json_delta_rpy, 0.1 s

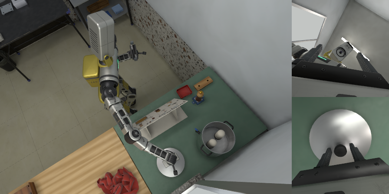R 395 -628 39, 0 0 -100, -90 -44 0, 58. L 219 148 366, 10 -47 88, -10 87 47, 110. Base. Camera 354 -738 1525, -6 40 -92, 99 -8 -10

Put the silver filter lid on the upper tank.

{"right": {"position": {"x": -0.1, "y": -0.7, "z": 0.3}, "rotation": {"roll": -1.3, "pitch": -1.2, "yaw": 11.0}}}
